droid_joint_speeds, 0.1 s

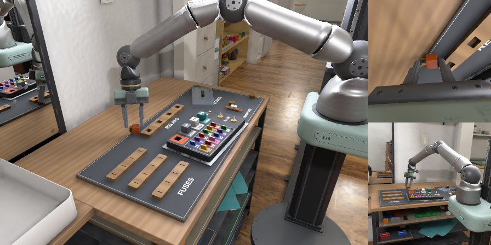R joints 81 64 17 61 -1 62 -107, 288 -613 42, 21 15 -97, -58 81 0, 41. Torso joints 482. Base. Camera 948 -71 521, -77 -41 -49, -47 88 0

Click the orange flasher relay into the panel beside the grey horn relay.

[0.00, 0.00, 0.00, 0.00, 0.00, 0.00, 0.00, 0.63, 0.000, 0.000, 0.000, 0.00]
